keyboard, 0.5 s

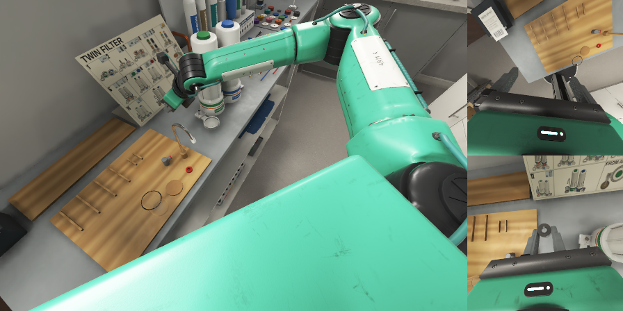R -222 429 489, -58 77 27, 42 -1 91, 26. L -419 200 116, 0 100 0, 90 0 43, 110. Base. Head -25 57. Camera 585, 0 84 55, 100 0 0

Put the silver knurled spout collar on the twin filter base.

R> d58 f42 w62 e48 x25
